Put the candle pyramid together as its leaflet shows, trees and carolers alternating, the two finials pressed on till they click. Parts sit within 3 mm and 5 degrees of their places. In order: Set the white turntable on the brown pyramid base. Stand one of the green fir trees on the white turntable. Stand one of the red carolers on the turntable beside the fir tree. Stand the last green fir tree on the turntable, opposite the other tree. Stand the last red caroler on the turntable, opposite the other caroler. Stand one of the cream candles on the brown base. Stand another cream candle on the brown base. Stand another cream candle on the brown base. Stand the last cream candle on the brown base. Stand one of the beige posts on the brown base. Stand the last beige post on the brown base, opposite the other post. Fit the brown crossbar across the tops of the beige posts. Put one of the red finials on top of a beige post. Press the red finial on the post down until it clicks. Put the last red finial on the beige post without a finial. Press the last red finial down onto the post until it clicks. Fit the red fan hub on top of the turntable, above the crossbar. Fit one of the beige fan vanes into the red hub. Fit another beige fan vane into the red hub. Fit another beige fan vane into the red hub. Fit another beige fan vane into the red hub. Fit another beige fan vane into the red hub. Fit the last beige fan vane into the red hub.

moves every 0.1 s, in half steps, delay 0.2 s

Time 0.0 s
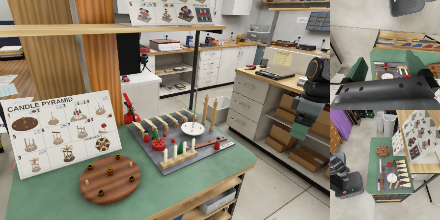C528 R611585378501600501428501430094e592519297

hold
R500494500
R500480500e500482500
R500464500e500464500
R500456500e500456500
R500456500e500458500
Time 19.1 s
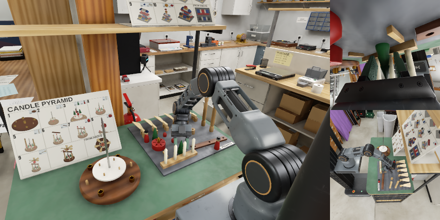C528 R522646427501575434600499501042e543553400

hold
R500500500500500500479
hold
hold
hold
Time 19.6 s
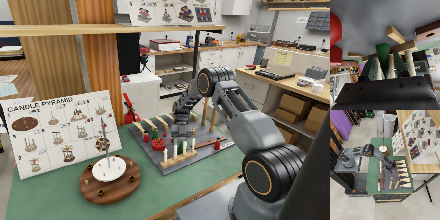C528 R522646427501575434600499501036e543553400

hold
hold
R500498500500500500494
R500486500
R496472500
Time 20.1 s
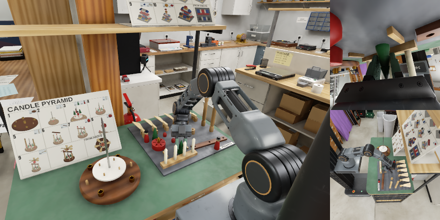C528 R522646427501575434600499501026e543553400

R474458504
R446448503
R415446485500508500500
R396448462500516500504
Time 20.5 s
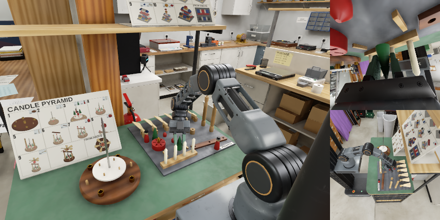C528 R513636427501575434600499500027e541549398

R388454446500528500500
R388460442499538503504
R389464437499534503500
R388468435500522500500
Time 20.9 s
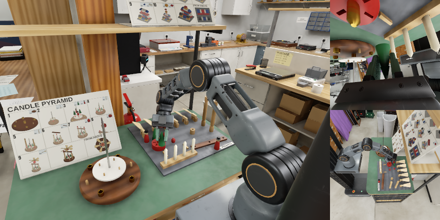C528 R492628417489575435598499482026e534542390

R386474436500512500500
R389480439
R390488447
R395498454
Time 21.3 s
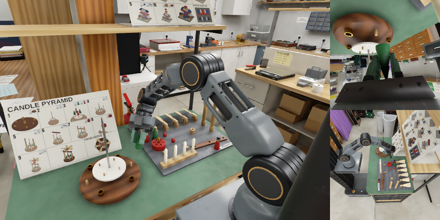C528 R467621403482575437596499472025e525539381

R420512470
R449522485
R474528495
R491528499
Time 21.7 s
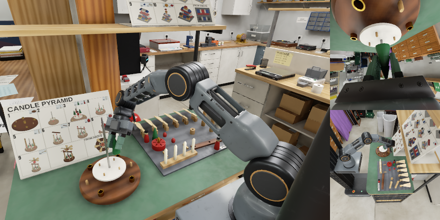C528 R450623396482575437596500472025e516547379

R501516502
R503506501
hold
hold
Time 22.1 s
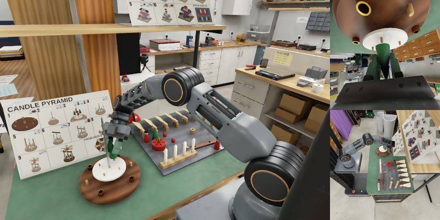C528 R449627396481575437596500471025e514549379

hold
R501504502
R501508502499500503500
R500510500
R500508500
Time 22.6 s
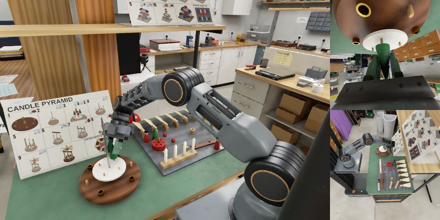C528 R449628396481575436596501471025e514550380

R500508500
R500510500
R500510500
R500510500
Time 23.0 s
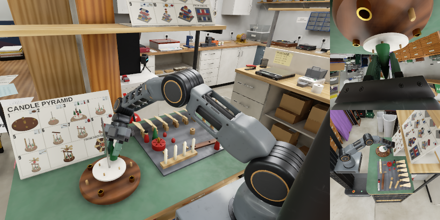C528 R449630396480575436596501471025e514551380

R500510500
R500508500
R500504500
hold
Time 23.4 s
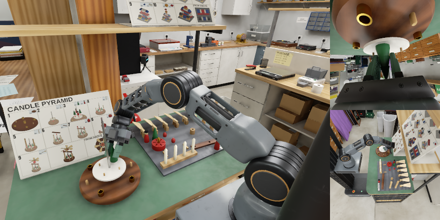C528 R448632396480575436596501471025e514552380

hold
R500502500500500500514
hold
hold
hold
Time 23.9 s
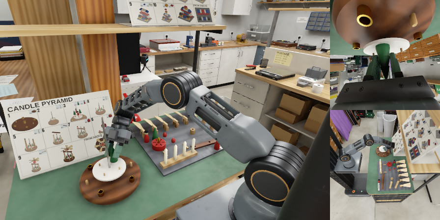C528 R448632396480575436596501471027e514552380

hold
hold
R500492500
R500478500
R500452500
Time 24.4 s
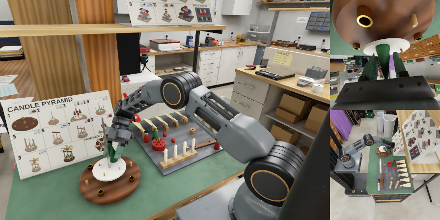C528 R448632396480575436596501471039e514552380

R500424500
R501398504500506500500
R505382507500516500500
R508382514498534501500
